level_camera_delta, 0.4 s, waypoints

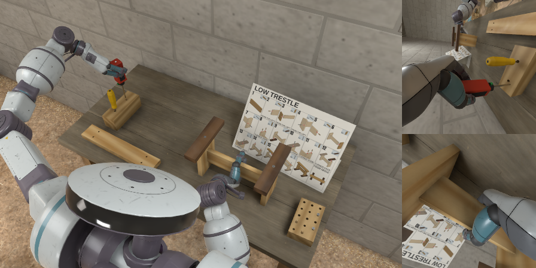R 112 1123 807, 44 -17 88, 7 99 15, 24, tips 21 29 150, 29 81 151, 7 66 151. L -410 973 1195, 49 71 51, -70 -3 72, 35, tips 20 -29 153, 28 -84 154, 5 -85 154. Base. Camera 1222, -3 77 64, 100 4 0

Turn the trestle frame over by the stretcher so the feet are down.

R500500500499500499485t503543486i500484497m500490496 L500498499500500500485t507448478i501533487m500514495 B500500500
